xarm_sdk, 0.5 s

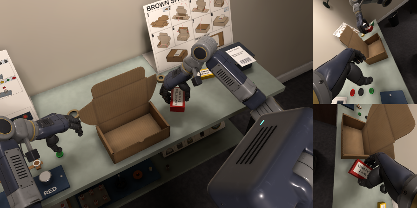R 574 -165 912, -10 -15 -98, 54 82 -18, 48, tips 15 15 125, 21 79 125, 4 79 125, -12 78 122, -27 76 109. L 571 241 952, 5 -20 -98, -22 95 -21, 62, tips 15 -8 124, 21 -85 125, 4 -85 125, -12 -86 122, -28 -88 109. Base. Camera -47 258 1758, 57 -31 -76, -50 -87 -2
right.set_servo_cartesian([573.6, -165.4, 911.9, -169.7, 0.1, 146.4])
right.set_gripper_position(429)
right.move_thumb(15.3, 15.5, 124.5)
right.move_index(21.1, 78.8, 125.5)
right.move_middle(3.7, 79.0, 125.1)
right.move_ring(-12.3, 78.3, 121.9)
right.move_little(-27.2, 76.0, 109.5)
left.set_servo_cartesian([570.5, 241.1, 952.1, -168.0, 0.0, -167.0])
left.set_gripper_position(551)
left.move_thumb(15.2, -8.0, 124.1)
left.move_index(20.7, -85.1, 125.2)
left.move_middle(3.9, -85.4, 125.1)
left.move_ring(-12.2, -85.8, 121.7)
left.move_little(-27.8, -88.4, 109.5)
base.move(0.0, 0.0, 0.0)

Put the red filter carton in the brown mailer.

right.set_servo_cartesian([579.2, -48.8, 909.1, -169.8, 0.1, 176.9])
right.set_gripper_position(299)
right.move_thumb(14.8, 30.5, 122.5)
right.move_index(21.0, 70.3, 124.6)
right.move_middle(3.7, 74.6, 124.3)
right.move_ring(-11.9, 76.2, 121.6)
right.move_little(-27.0, 75.5, 109.5)
left.set_servo_cartesian([570.4, 241.5, 952.1, -167.9, 0.0, -167.0])
left.set_gripper_position(548)
left.move_thumb(15.2, -7.7, 124.1)
left.move_index(20.6, -84.5, 125.2)
left.move_middle(3.5, -85.7, 125.5)
left.move_ring(-12.2, -85.6, 121.7)
left.move_little(-27.7, -88.5, 109.7)
